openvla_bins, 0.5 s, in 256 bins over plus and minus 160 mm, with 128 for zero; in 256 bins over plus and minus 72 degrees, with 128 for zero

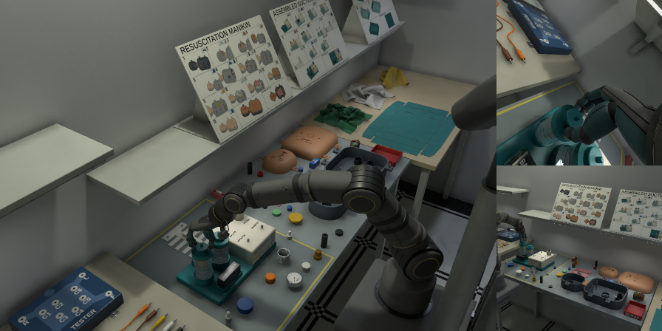R -130 227 1226, -1 85 53, -94 -20 29, 29, tips 12 18 104, 20 59 105, 5 58 105. Base. Camera 1018, 0 -84 -55

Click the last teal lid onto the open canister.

128 129 128 132 128 127 43 127 129 127 128 127 128 128 128 128 128 128 128
